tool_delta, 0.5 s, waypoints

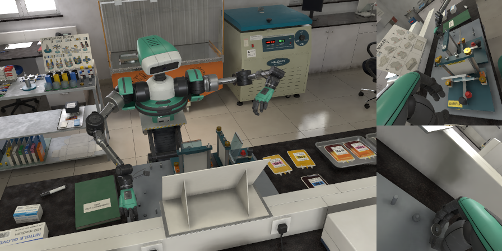R -303 1160 1092, 0 100 0, 21 0 -98, 22, tips 15 27 124, 24 64 126, 6 64 126, -10 40 66, -21 39 60. L 346 872 1534, 0 100 0, 74 0 67, 24, tips 15 -27 124, 23 -66 126, 7 -67 125, -10 -40 66, -22 -39 59. Base. Camera 1187, -2 52 85, 100 4 0

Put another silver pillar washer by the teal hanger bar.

R500500500500500500483t501509498i499494498m500495498r500500497l500500498 L500500500500500500501t500500500i500500500m500500500r500500500l500500499 B500500500
